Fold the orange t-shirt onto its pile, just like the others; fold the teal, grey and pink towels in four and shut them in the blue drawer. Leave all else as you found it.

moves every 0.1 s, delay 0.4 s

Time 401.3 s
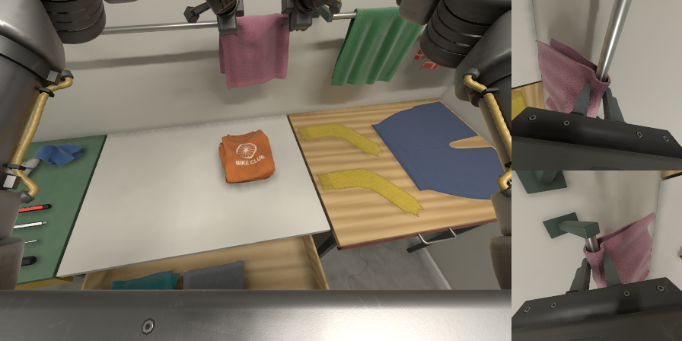C554 R523559436476557579510582444023e572523327 L481560429497557582490418556023e444513324 E500554

R499500501 L500500501
R500498498500500500496 L500498498500500500496
R501496494 L501496494
R501497495500500500496 L500497496500500500497
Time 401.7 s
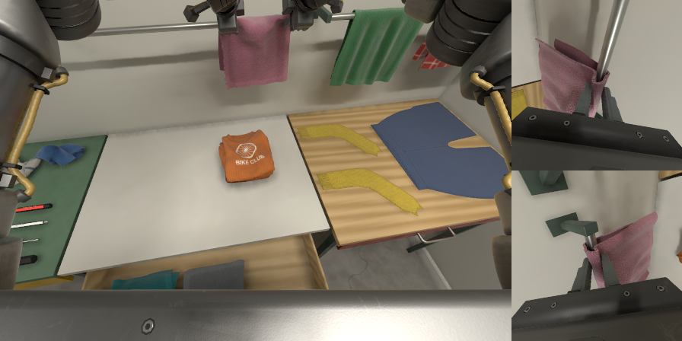C554 R524558435476557579510582444020e573522329 L481558428497556582490418556019e443512325 E500554

hold
R500500500500500500497 L500500500500500500497
R500500501500500500497
R500500500500500500497
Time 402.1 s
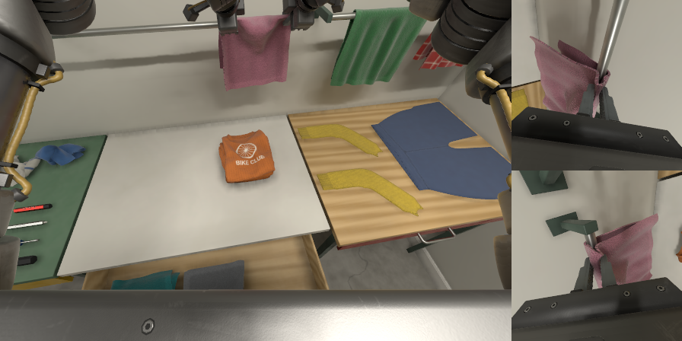C554 R524558434476557578510582443014e575521328 L482558427497557582490418556012e443511324 E500554

R500500499500500500506
hold
R500499500500500500506
hold
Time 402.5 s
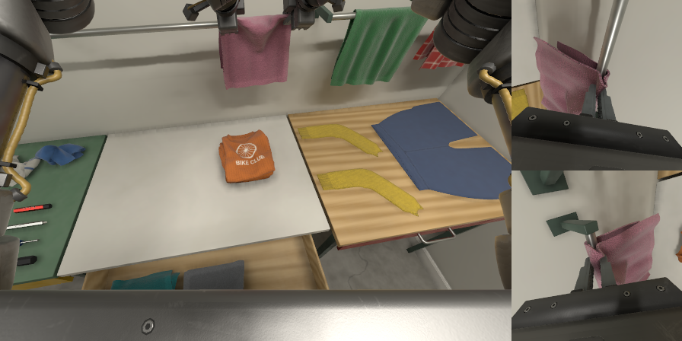C554 R524557433476557578510582443013e575521327 L482557426497557582490418557006e443510323 E500554

hold
hold
R500500499
hold
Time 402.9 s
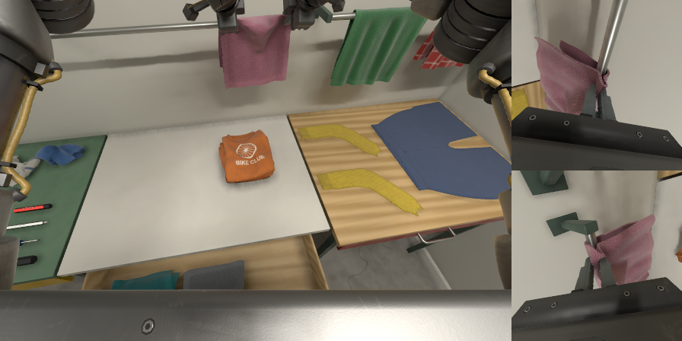C554 R524557434476557578510582443013e575521327 L482557426497557582490418557006e443510324 E500554

hold
hold
R500499499 L500499499
R500498498
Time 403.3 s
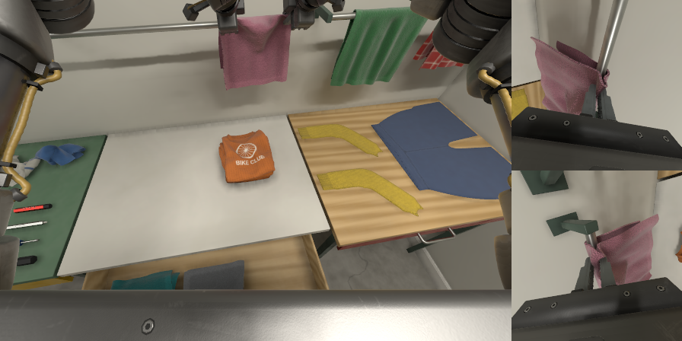C554 R524557433476557578510582443013e575521327 L482557426497557582490418557006e443510324 E500554

hold
L500499499
hold
hold
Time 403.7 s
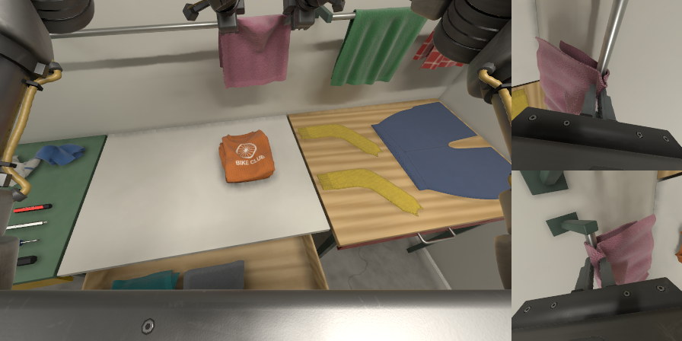C554 R524557433476557578510582443013e575521327 L482557426497557582490418557006e443510323 E500554

hold
hold
hold
hold
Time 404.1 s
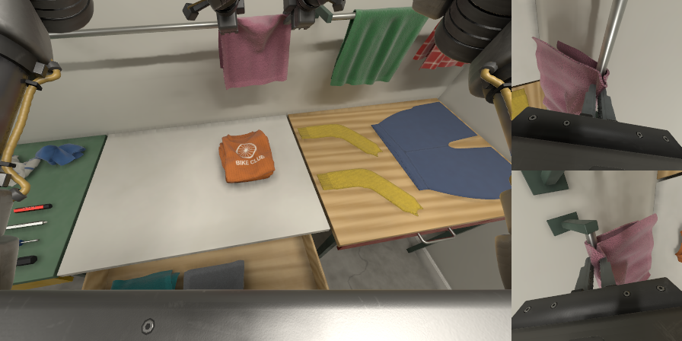C554 R524557433476557578510582443013e575521327 L482557426497557582490418557006e443510323 E500554

hold
hold
hold
hold
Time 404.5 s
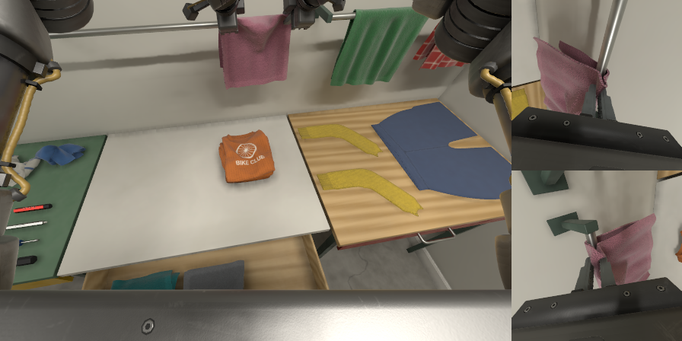C554 R524557433476557578510582443013e575521327 L482557426497557582490418557006e443510323 E500554

hold
hold
R500500500500500500490 L500500499500500500490
R500499499
L500499498
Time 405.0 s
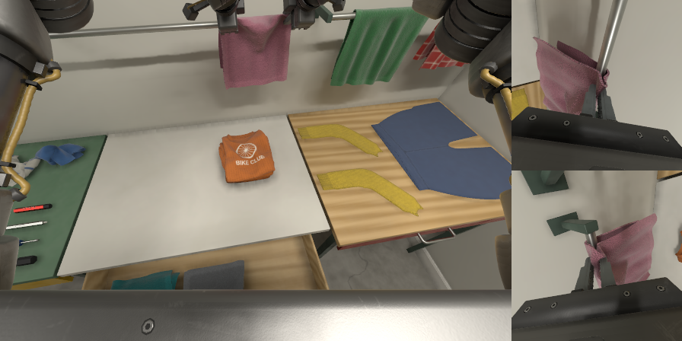C554 R524557433476557578510582443013e575521327 L482557426497557582490418557006e443510323 E500554

R500498498 L500498498
L500498498
R501498498 L500498498
R501493494 L501493495
R502487490499500500500 L502487490499500500500
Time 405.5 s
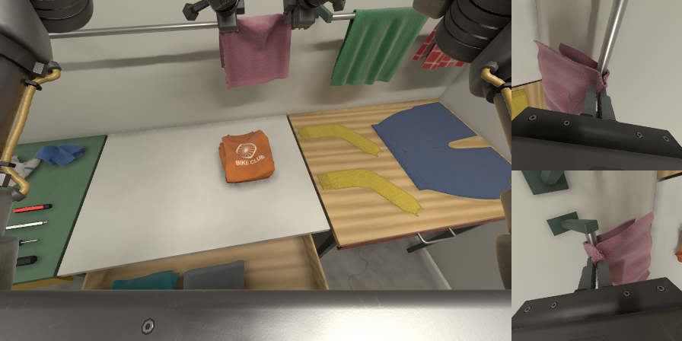C554 R524557433476557578510582443006e576520327 L482557426497557582490418557005e443510323 E500554

R503478484e507481492 L503478484
R504472479498500500500 L504473478498500500500
R504470474 L504470475
R504472472498500499500 L505471472498500499500
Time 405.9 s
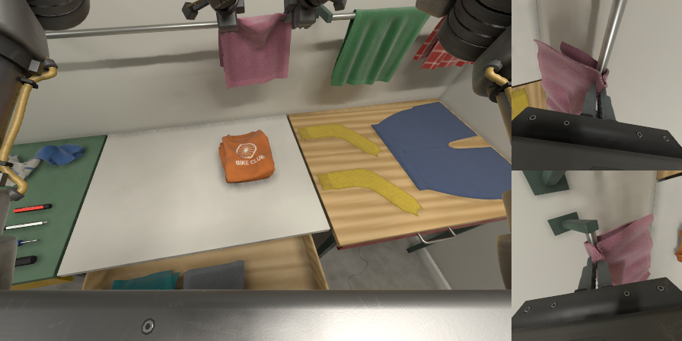C554 R524556432476557578510582443006e577520327 L482556425497557582490418557005e442509323 E500554

R506476470497500499500 L505475470497499499500
R506478467496500499500 L506479467496499499500e498476483
R508481462496500500500 L506482462496500500500
R508483458496499499500 L507482458496500500500
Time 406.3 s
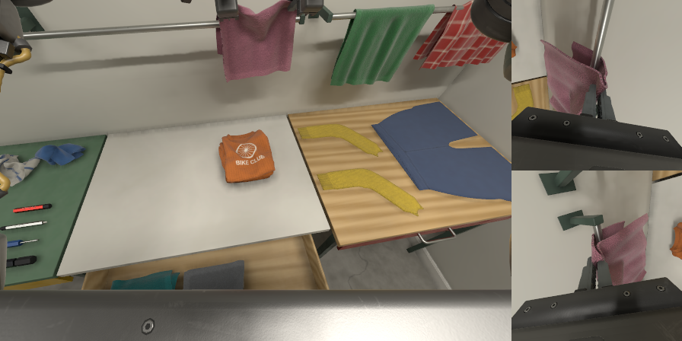C554 R525548426476559577510581442006e580512323 L483548419497558581490419558005e441502319 E500554

R509486457496499499500 L507485457496500499500
R507491458496500499500e518484483 L507491459496500499500
R505500461495500499500 L504501461495500499500e495482483
R502509462494500499500 L501509463494500499500e496479480
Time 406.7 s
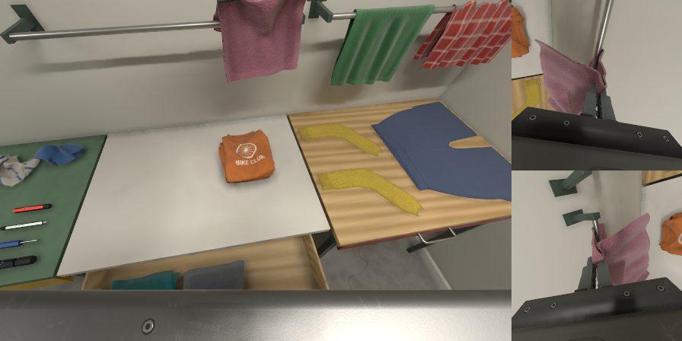C554 R528537412476562575510578439006e587504317 L485537404498562579489422561005e439492312 E500554

R499518464494500499500 L497518464494500499500e493482481
R495524465495500499500 L494524465494500499500e489490490
R492529471495500499500 L491529470494500499500e486499498
R489530478494499499500 L489530476494499499500
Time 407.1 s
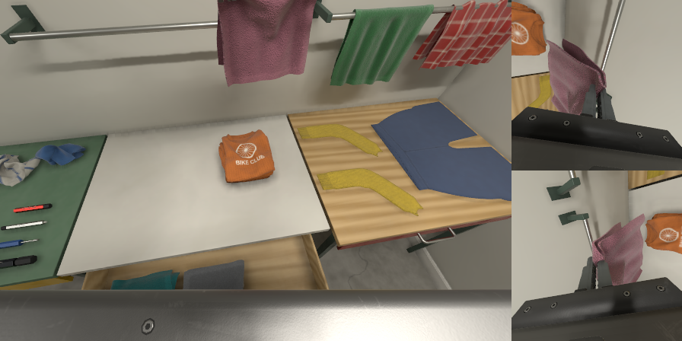C554 R530533396477565572512575435006e595498311 L488534388498565576489425565005e436485307 E500554

R487532488494498499500 L488532484494499499500
R486532494494498499500 L487532489494499498500
R485534497494498499500 L487533492494498498500
R485536496494498498500 L486535491494498498500
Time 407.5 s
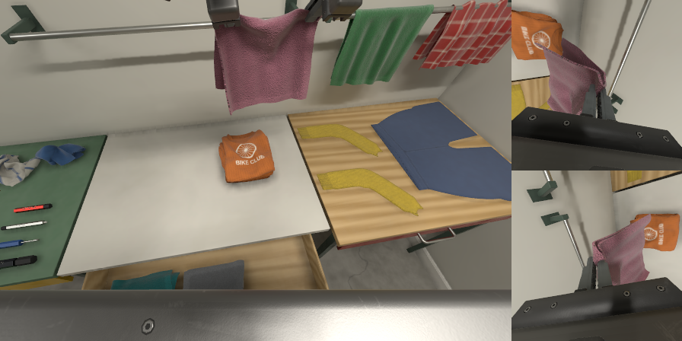C554 R529542382478570568512571430006e599499310 L486542375499570571488429570005e432481302 E500554

R484537496495497498500 L485537491495498498500
R483539495495497499500 L484539492495498498500e485516512
R482541496495498499500 L483542493494498498500e486517513
R482540496495498499500 L483541495494498498500e486519513
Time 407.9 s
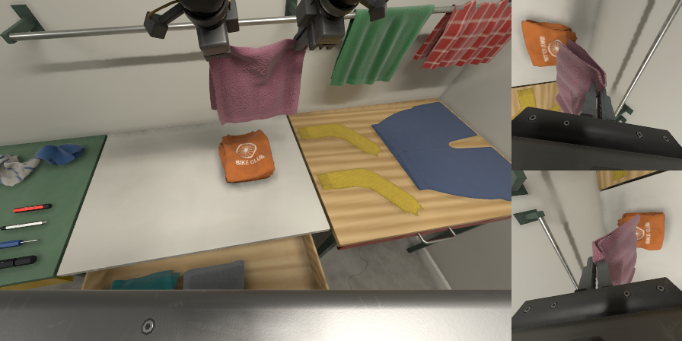C554 R525553378477575562514566426006e596503314 L482553370499575566485434574005e427484305 E500554

R488527498 L489528497
R495512499498499500500
L500500498
hold
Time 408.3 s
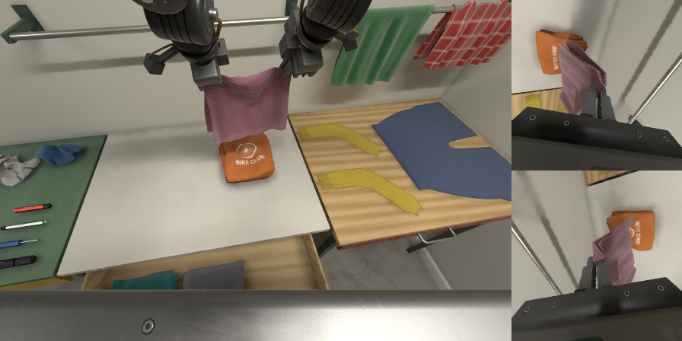C554 R518570377477580555519559421006e591510320 L475570366499580560481441578005e421491310 E500554

hold
hold
L499500502
R498500501 L498500502
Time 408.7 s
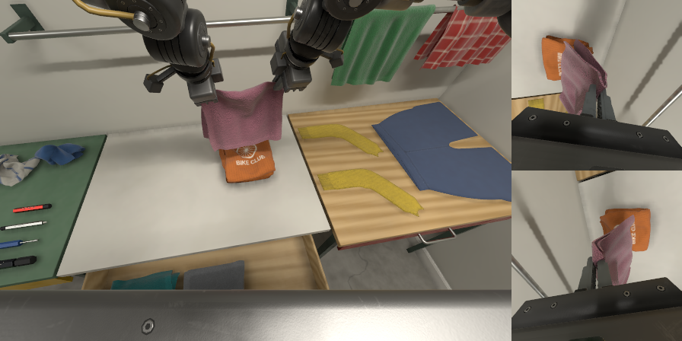C554 R515577376477582552520556420006e589514322 L472577365500582558480444580005e419495312 E500554

L499500501
hold
hold
hold
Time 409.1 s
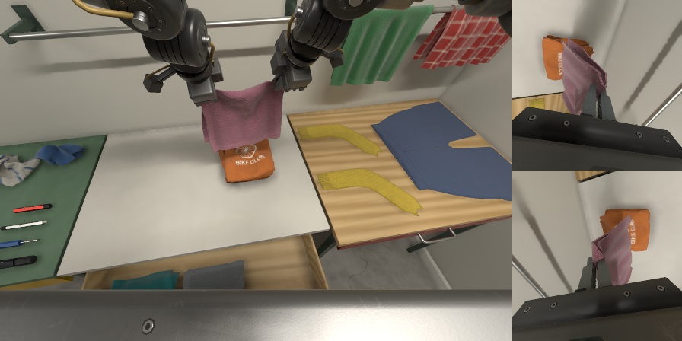C554 R515577376476582552520556420006e588514322 L472577365500582558480443580005e419494313 E500554

hold
hold
hold
R500499500
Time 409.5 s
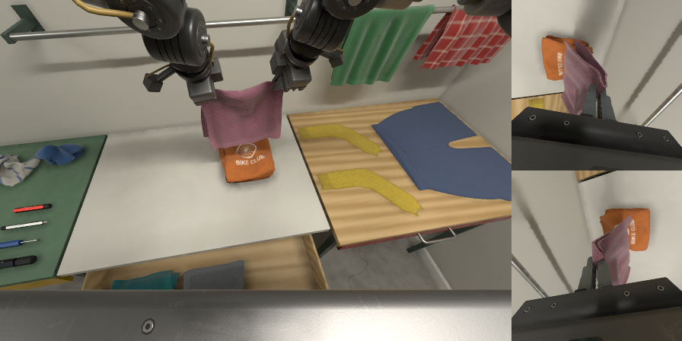C554 R514577376476582552520556420006e588514322 L472577366500582558480443580005e418495313 E500554

hold
hold
hold
B500500507
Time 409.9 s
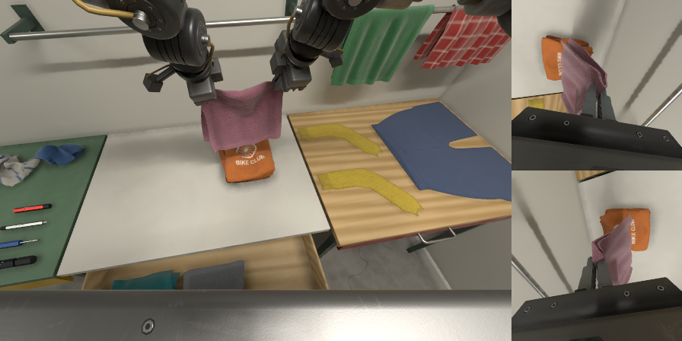C554 R514577376476582552520556420006e588514322 L472577366500582558480443580005e419495313 E500554

B500500520
B500500536
R497500500500500499500 L497500499 B500500551
L495500499 B500500563
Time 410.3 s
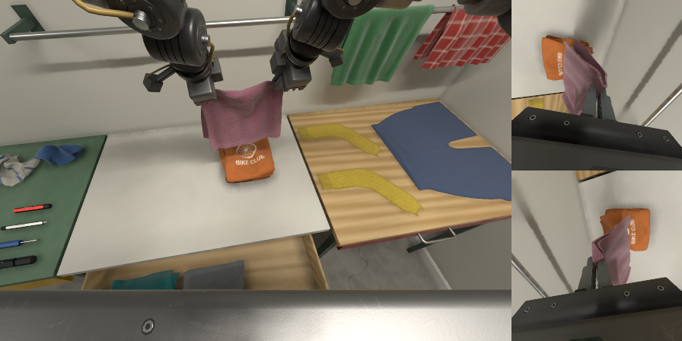C554 R514577376476582552520556420006e588513322 L472577366500582558480443580005e418495313 E500554

R496500499 B500500571
R497499499 L497500500500499499500 B500500576
L500499499 B500500578
L501499499 B500500575
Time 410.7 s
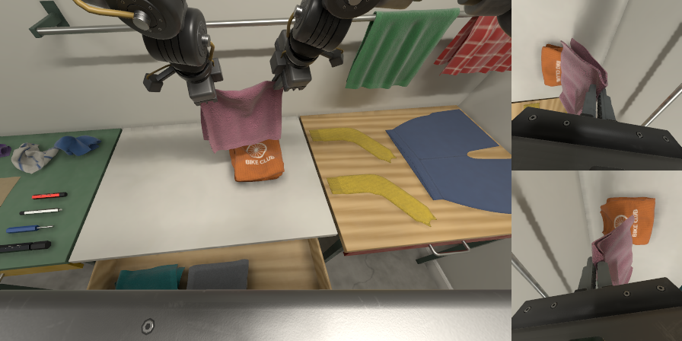C554 R514577376476582552520556420006e587513322 L472577365500582558480443580005e418495313 E500554

B500500567
B500500557
B500500546
R503500500 B500500532
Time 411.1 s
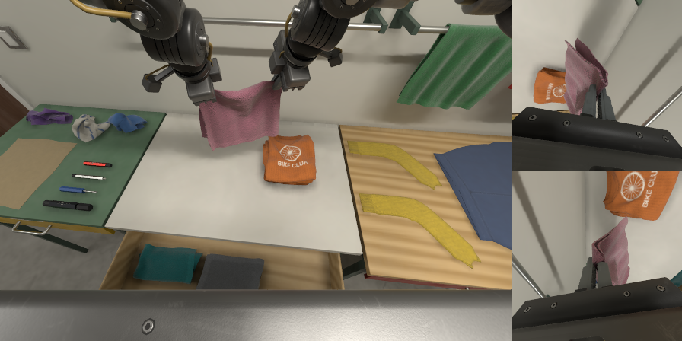C554 R514577376477582552520556420006e587513322 L471577365500582558479444580005e418495312 E500554

L503499500 B500500515
R504500499 L504499500
hold
hold
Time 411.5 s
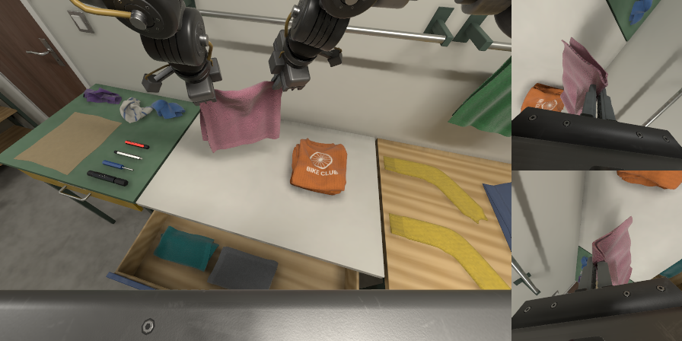C554 R514577376477582552520556420006e588513322 L471577365500582558479444580005e418495312 E500554

hold
L498500500500500500500
hold
hold
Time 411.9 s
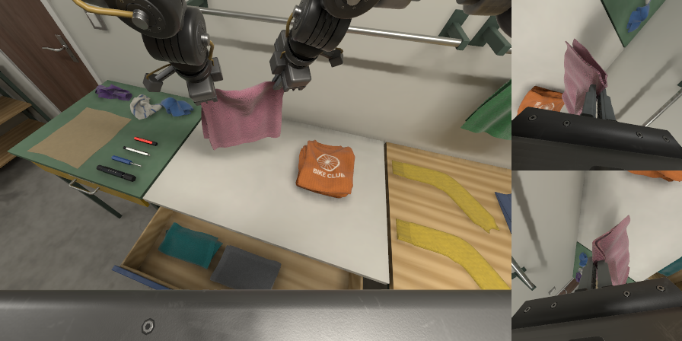C554 R514577376477582552520556420006e588513322 L472577366500582558479444580005e418495313 E500554

L501500499
hold
hold
hold
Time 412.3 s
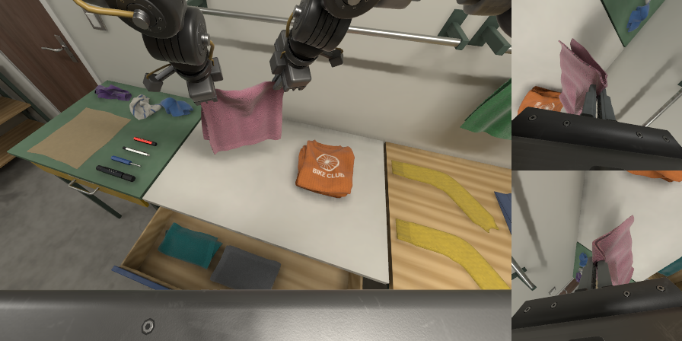C554 R514577376477582552520556420006e588513322 L472577366500582558480444580005e419495313 E500554

hold
R491514509499497499500 L492514506499497499500
R483529519498495499500 L485529512498495499500
R477539526497494499500 L480539516498494498500
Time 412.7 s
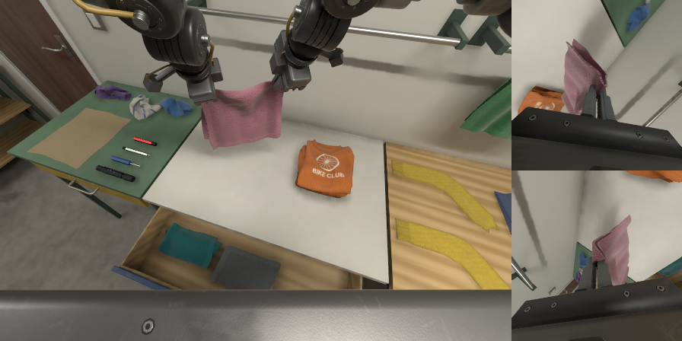C554 R514577376477582552520556420006e587513322 L472577365500582558480444580005e418495313 E500554

R476539528498494499500 L478540518498494498500
R477538526498494499500 L479538517498494498500
R478537523498493499500 L481536514497494498500e491525511
R479536522498493499500 L482535513498494498500e491525510
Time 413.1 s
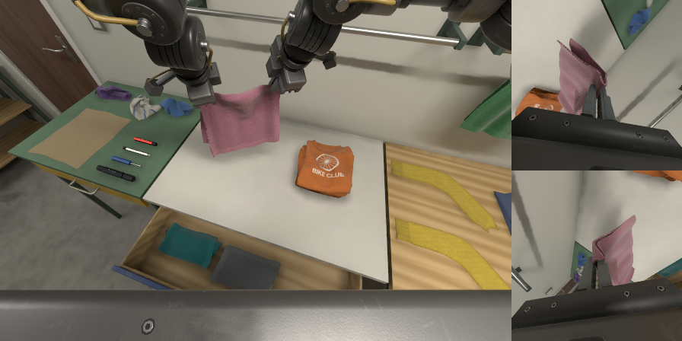C554 R511582380476583550523555420006e584517325 L469582368499582557477445580005e417499316 E500554

R478537524498493499500 L481536513498494498500e491525509
R477537525498494499500 L480538515498494498500
R478536524498494499500 L481536515497494498500
R485523516 L487524510
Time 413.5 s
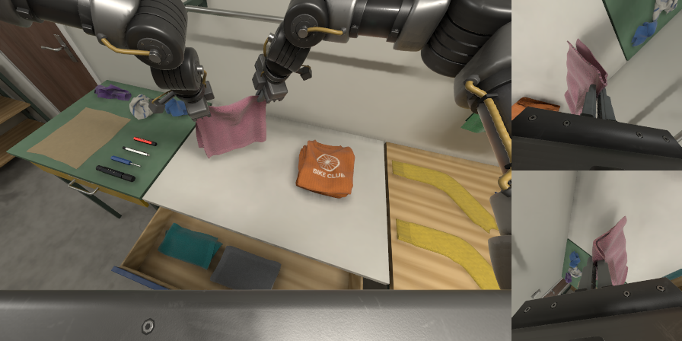C554 R504595388474585545530552420005e574528329 L462595373497584554470447580005e413509320 E500554

R494509506
hold
hold
hold
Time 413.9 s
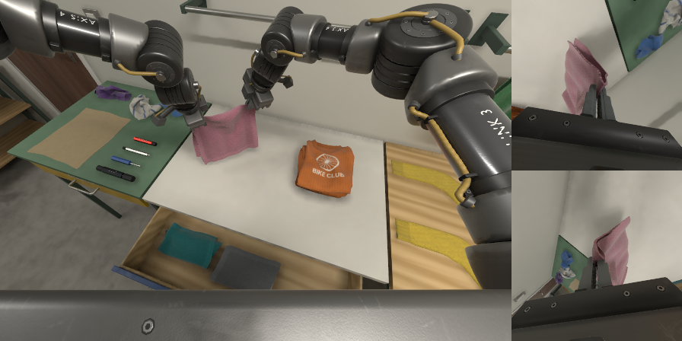C554 R494612399471588539539548421005e559539332 L454612380494586550462452579005e410520324 E500554

hold
hold
R499501501 L498501501
R500500500
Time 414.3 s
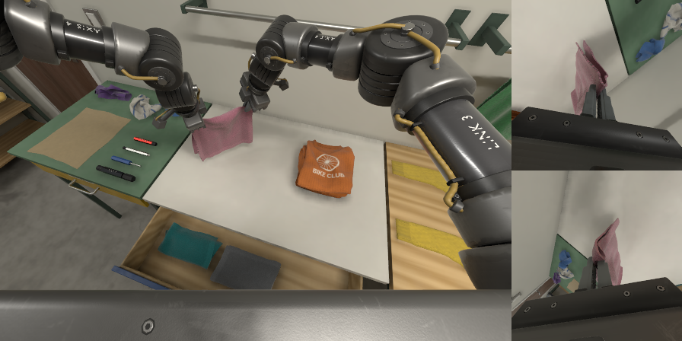C554 R492614401471587539539548422005e556541332 L453614381494586550461452578005e409522325 E500554

hold
hold
hold
L500500500
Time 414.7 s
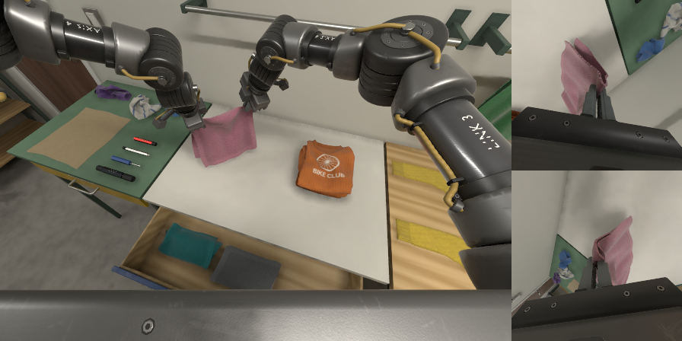C554 R492614400471588538539548421005e557541331 L453614381494587550461452579005e409522324 E500554

hold
hold
hold
hold
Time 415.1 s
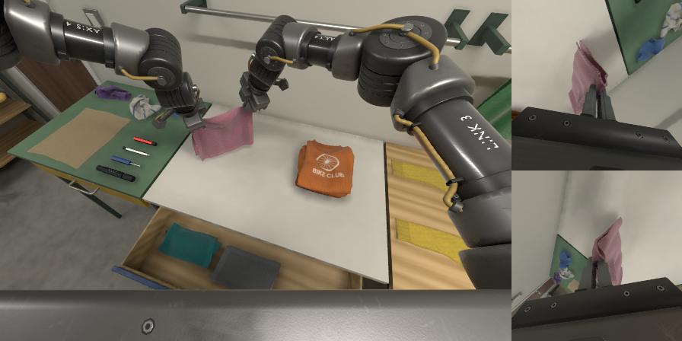C554 R492614401471587539539548422005e556541332 L452614381494587550461452579005e409522325 E500554

hold
hold
hold
hold
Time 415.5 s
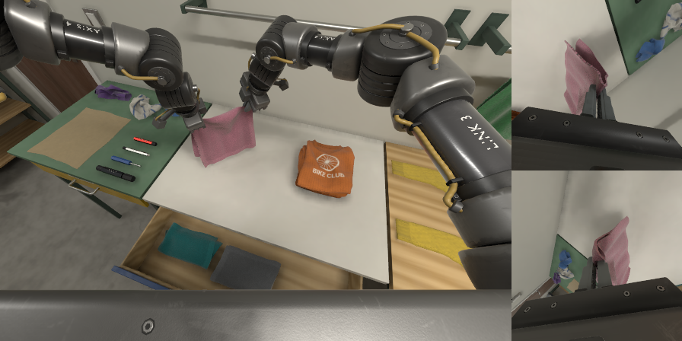C554 R492614401471587539539548422005e556541332 L452614381494587550461452579005e409522325 E500554

hold
hold
hold
hold
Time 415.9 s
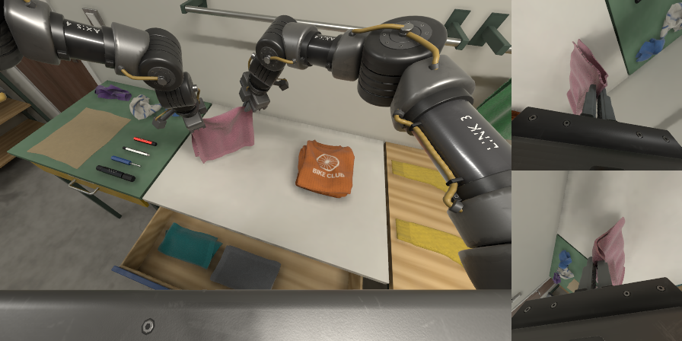C554 R492614401471587539539548422005e556541332 L452614381494587550461452579005e409522325 E500554

hold
hold
hold
hold
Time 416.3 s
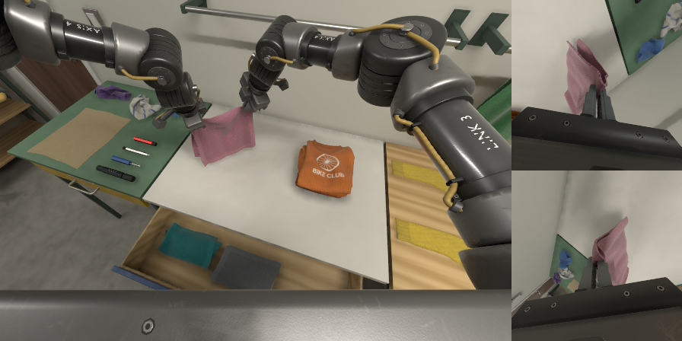C554 R492614401471587539539548422005e556541332 L452614381494587550461452579005e409522325 E500554

hold
hold
hold
hold
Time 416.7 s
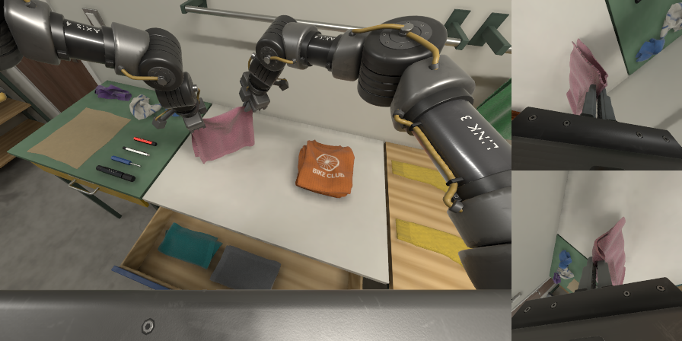C554 R492614401471587539539548422005e556541332 L452614381494587550461452579005e409522325 E500554

hold
hold
hold
hold
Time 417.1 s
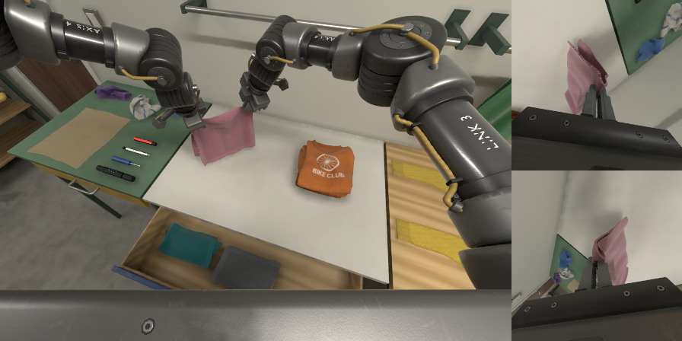C554 R492614401471587539539548422005e556541332 L452614381494587550461452579005e409522325 E500554

hold
hold
hold
hold
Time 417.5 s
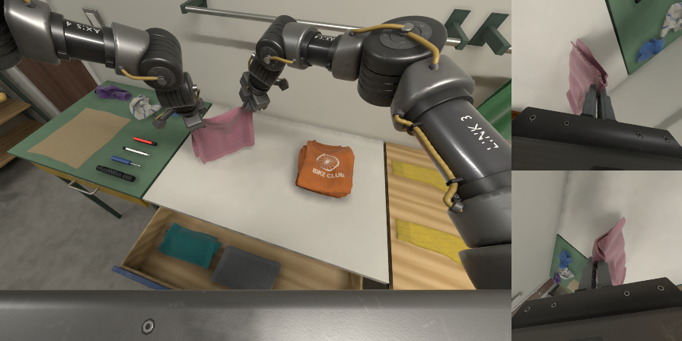C554 R492614401471587539539548422005e556541332 L452614381494587550461452579005e409522325 E500554

hold
hold
hold
hold
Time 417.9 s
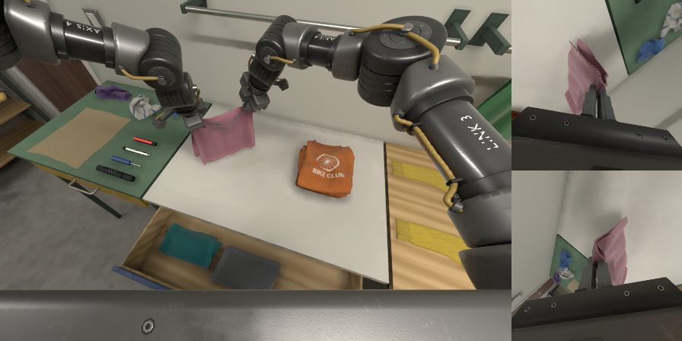C554 R492614401471587539539548422005e556541332 L452614381494587550461452579005e409522325 E500554

hold
hold
hold
hold
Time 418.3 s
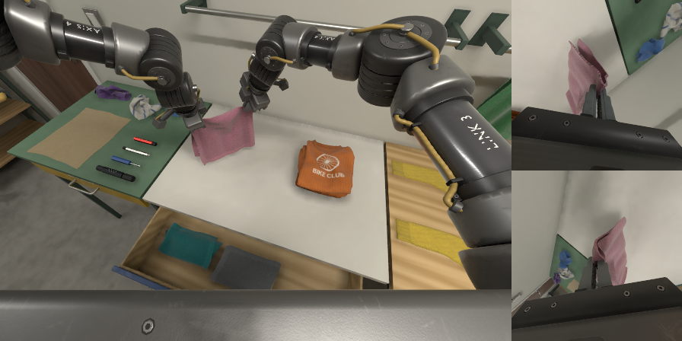C554 R492614401471587539539548422005e556541332 L452614381494587550461452579005e409522325 E500554

hold
hold
hold
hold
hold
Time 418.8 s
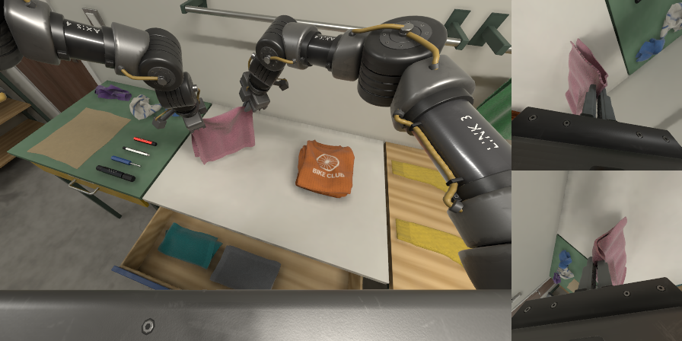C554 R492614401471587539539548422005e556541332 L452614381494587550461452579005e409522325 E500554

R500507501499500500500 L500507501499500499500
R499515502498500499500 L499515501498500498500
R499519501497499498500 L499519501497499498500
R499517500497499498500 L499517500496499498500
R503514494496500498500 L503514494496500498500
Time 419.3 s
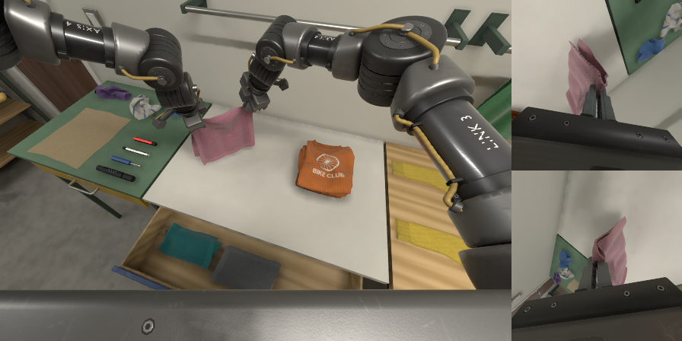C554 R492614401471587539539548422005e556541332 L452614381494587550461452579005e409522325 E500554

R506512487496500498500 L506512487496500498500
R509510482495500498500 L509511482496500498500
R510510482495500497500 L509510482495500497500
R507511486495500497500 L507512486494500497500e500504501
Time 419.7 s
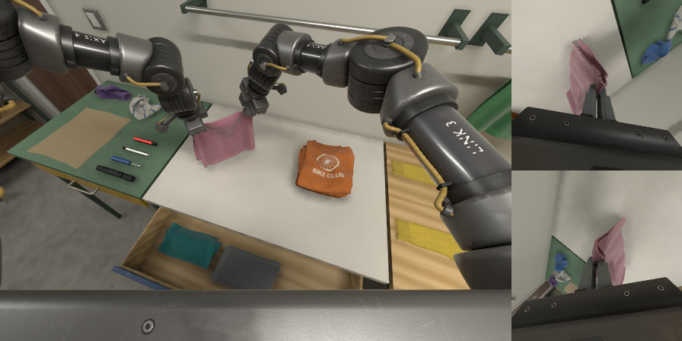C554 R492620401472589535541544420005e552545331 L452620381496588547459456580005e409527326 E500554

R504513492495500497500 L504513492494500497500
R502515495494500497500 L502514496494500497500
R502514497495500497500 L502513497495500497500
R501509498497500498500 L501508498497500498500
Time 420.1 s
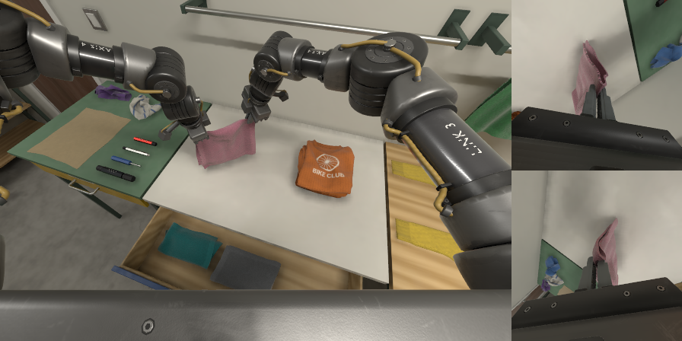C554 R494625397474592531542539418005e554546332 L455624376498590543459460582005e408530327 E500554

hold
hold
hold
L500500500
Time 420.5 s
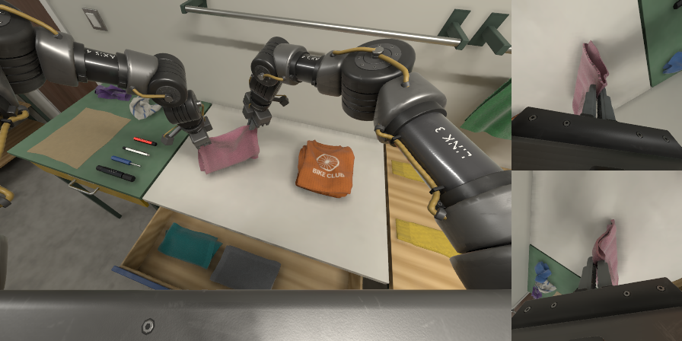C554 R496630393478595524543531415005e550549332 L456630373501594535457469585005e408532327 E500554

hold
hold
R501498499
R501498498 L501499499
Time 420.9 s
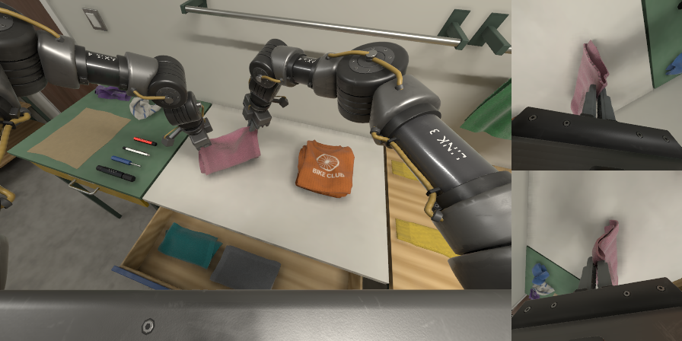C554 R496631393479595522543530415005e549550332 L456631373502594534457470585005e408533327 E500554

hold
hold
hold
R500500500
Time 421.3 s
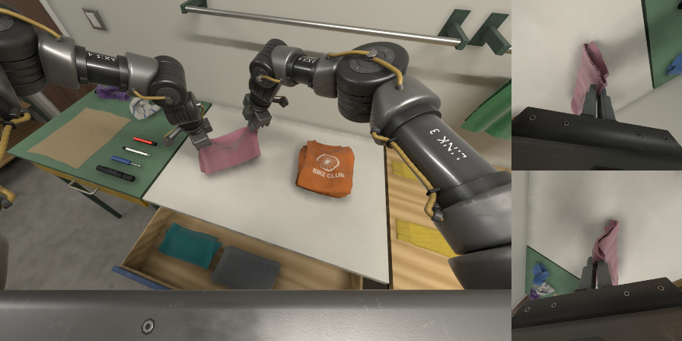C554 R496631393479595522543530415005e549549331 L456631373502594534457470585005e408533327 E500554

L500500499
hold
hold
hold
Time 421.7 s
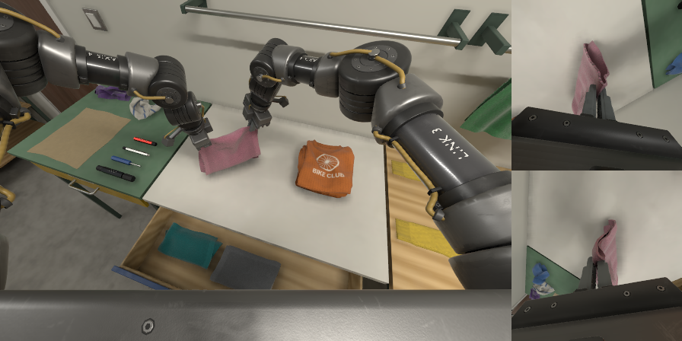C554 R496631393479595523543530415005e550549332 L457631373502594534457470585005e408533327 E500554

R502511495500500501500e508502501 L502511495500500500500
R504521491502500501500 L504521491501500501500
R508525486503500502500 L507525486503500502500
R510522483504500502500 L510521483504500502500
R512518480504500503500 L512518480504500502500
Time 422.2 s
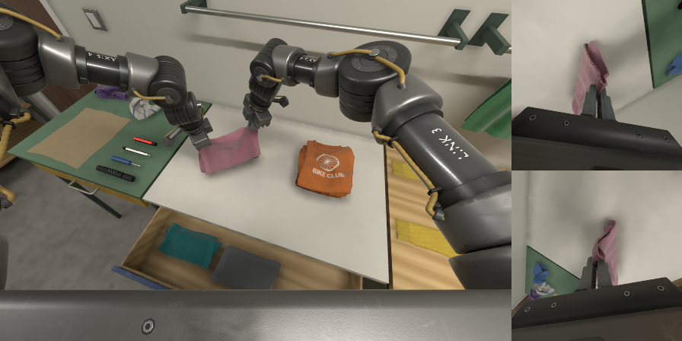C554 R496631393479595523543530415005e550549332 L457631373502594534457470585005e408533327 E500554

R511516478504500503500 L512516477504500502500
R511515477504500503500 L511516477504500502500e521510506
R510514478504500502500 L510515478504500502500e520510505
R511516479503500502500 L510516480504500502500
